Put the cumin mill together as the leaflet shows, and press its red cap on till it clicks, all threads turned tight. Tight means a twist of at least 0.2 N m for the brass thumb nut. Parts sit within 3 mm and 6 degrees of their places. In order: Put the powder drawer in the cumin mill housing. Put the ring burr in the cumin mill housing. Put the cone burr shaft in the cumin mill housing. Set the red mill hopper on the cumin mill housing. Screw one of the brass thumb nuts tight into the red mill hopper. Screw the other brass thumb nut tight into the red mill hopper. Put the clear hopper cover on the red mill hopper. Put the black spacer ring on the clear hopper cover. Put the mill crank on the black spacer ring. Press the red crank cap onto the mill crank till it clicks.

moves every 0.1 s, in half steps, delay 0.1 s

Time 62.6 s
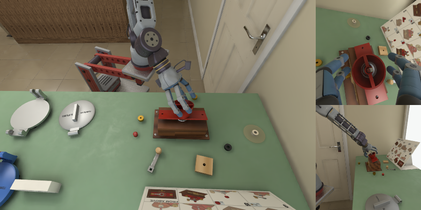C554 R524612332554569451469462413094t519445647i518555647m482550647r482449647e474515439

Rm500485500r500516499
Rm500484499r500516499
Rr500516498
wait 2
Rm500485498
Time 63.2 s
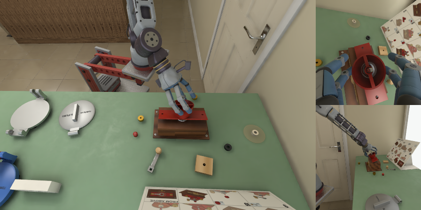C554 R524613332554569451469462413094t519445647i518555647m482543647r482458647e474515439

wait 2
R500498497503500500500
R500496494508500501500
R499496493516500500500
R499494490520500499500
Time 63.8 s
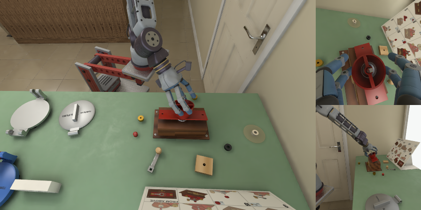C554 R524612331554572455469467411094t519445647i518555647m482543647r482458647e475515437

R498494486526500499500
R500492484528500499500
R500492482528500499500
R500492482526500499500
